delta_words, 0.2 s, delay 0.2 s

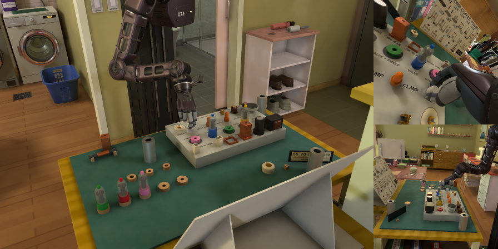R -5 550 995, 0 100 0, 21 0 -98, 16, tips 15 23 105, 20 50 105, 6 53 105, -8 34 52, -18 33 47. Base. Camera 640, -2 49 87, 100 4 0

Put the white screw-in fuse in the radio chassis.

R left 1 down 1 ccw 9 open 3t501498500i500503500m500504500r500500500l500500499 B500500500
